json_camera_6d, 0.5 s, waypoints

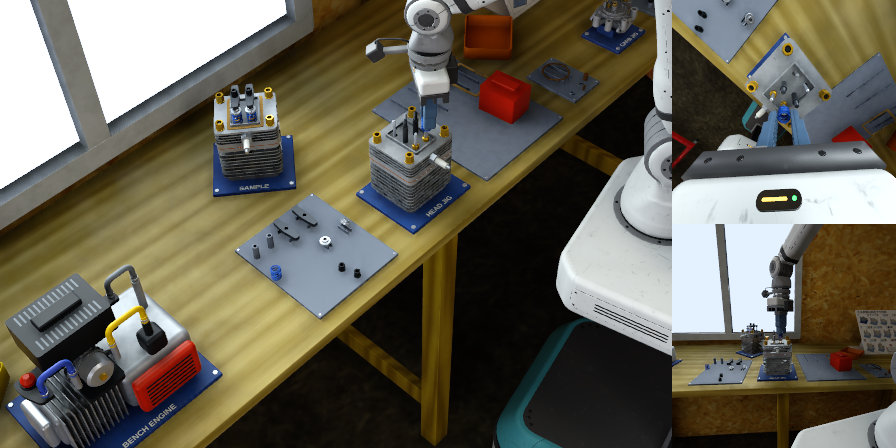R 156 -182 1594, 6 67 74, -11 -73 68, 18. Base. Camera 1247, -6 -67 -74
{"arm": {"position": [0.156, -0.182, 1.594], "rotation": [-0.992, 0.123, -0.034, -0.113, -0.729, 0.675], "gripper": 0.018}, "base": [0.000, 0.000, 0.000]}

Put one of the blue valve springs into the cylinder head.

{"arm": {"position": [0.157, -0.165, 1.612], "rotation": [-0.992, 0.123, -0.034, -0.113, -0.729, 0.675], "gripper": 0.015}, "base": [0.000, 0.000, 0.000]}
